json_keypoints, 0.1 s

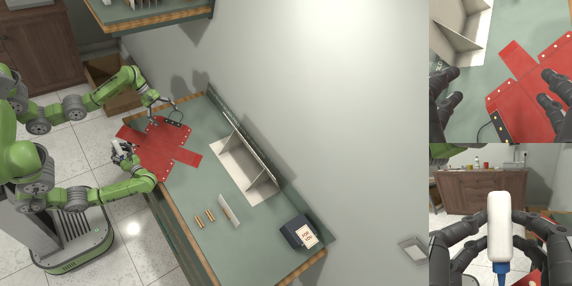R 400 -40 892, -17 98 -13, 98 17 0, 25, tips 18 -21 145, 18 19 145, -18 21 146, -18 -20 146. L 654 -46 1032, 40 -64 -66, -89 -9 -46, 102, tips 18 59 147, 18 -59 147, -18 -59 147, -18 58 147. Base. Camera 247 -851 2108, 41 42 -81, 84 -52 15
{"right": {"points": [420.5, -157.3, 907.5, 377.8, -44.0, 892.4, 421.7, -36.2, 892.4], "thumb": [18.3, -21.1, 145.4], "index": [18.4, 19.5, 145.3], "middle": [-18.4, 20.6, 145.6], "ring": [-18.4, -20.1, 145.6]}, "left": {"points": [605.5, 31.0, 1110.4, 599.7, -51.1, 1004.0, 707.4, -40.5, 1059.5], "thumb": [18.1, 58.6, 146.7], "index": [18.4, -59.0, 146.8], "middle": [-18.4, -59.3, 146.6], "ring": [-18.4, 58.4, 146.7]}, "base": [0.0, 0.0, 0.000]}

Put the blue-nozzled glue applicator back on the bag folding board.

{"right": {"points": [420.6, -157.7, 913.2, 385.2, -43.1, 898.1, 414.5, -37.9, 898.1], "thumb": [18.3, -9.2, 140.8], "index": [18.4, 2.5, 138.5], "middle": [-18.4, 2.9, 139.0], "ring": [-18.4, -2.7, 139.0]}, "left": {"points": [605.3, 31.1, 1110.6, 599.6, -51.0, 1004.3, 707.1, -40.5, 1059.6], "thumb": [18.1, 59.5, 146.3], "index": [18.4, -58.5, 146.2], "middle": [-18.4, -58.9, 146.1], "ring": [-18.4, 59.4, 146.4]}}
